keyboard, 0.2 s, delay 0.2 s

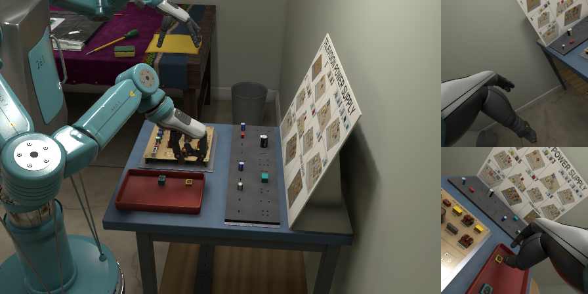R -58 580 802, -1 100 0, 100 1 -7, 11, tips 15 29 124, 15 65 125, 7 44 74. L -122 485 1293, 0 100 0, -99 0 -11, 96, tips 15 12 123, 21 -106 124, 4 -106 125. Base. Camera 654, 1 56 83, 100 -2 0

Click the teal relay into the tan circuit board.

R> d44 w2 x8 thumb 1 2 0 index 0 -3 0 middle 0 0 -2
